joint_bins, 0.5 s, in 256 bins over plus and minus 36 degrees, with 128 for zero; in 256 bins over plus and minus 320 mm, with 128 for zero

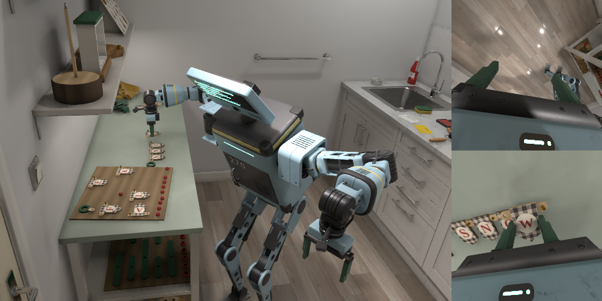R joints 110 132 -89 98 94 -86 2, 105 -715 63, -1 0 -100, -58 -81 1, 47. L joints 17 114 12 85 113 -92 0, 428 579 214, 0 0 -100, 0 -100 0, 110. Torso joints 397. Base. Camera 1192 918 977, -64 -62 -47, -71 71 4

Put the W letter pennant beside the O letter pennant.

133 133 111 122 125 141 115 85 129 128 128 128 128 128 128 255 128 128 128 128
